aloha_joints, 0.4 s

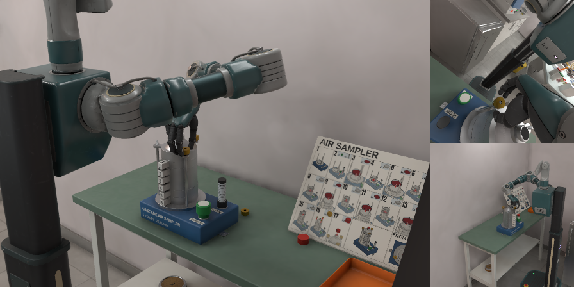R joints 104 38 -109 107 -48 91 65, 374 -92 259, 0 1 -100, -100 4 0, 38, tips 15 20 124, 24 73 126, 6 73 125, -10 41 65, -22 39 58. Torso joints 724. Base. Camera -692 -896 772, 78 51 -35, 55 -84 -1
[1.815, 0.661, -1.902, 1.874, -0.845, 1.595, 1.142, 0.40, 0.015, 0.020, 0.124, 0.024, 0.073, 0.126, 0.006, 0.073, 0.125, -0.010, 0.041, 0.065, -0.022, 0.039, 0.058, 0.724, 0.000, 0.000, 0.000]

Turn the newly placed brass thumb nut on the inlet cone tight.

[1.884, 0.463, -1.957, 1.943, -1.039, 1.789, 0.585, 0.39, 0.015, 0.020, 0.124, 0.024, 0.073, 0.126, 0.006, 0.073, 0.125, -0.010, 0.040, 0.066, -0.022, 0.040, 0.059, 0.724, 0.000, 0.000, 0.000]
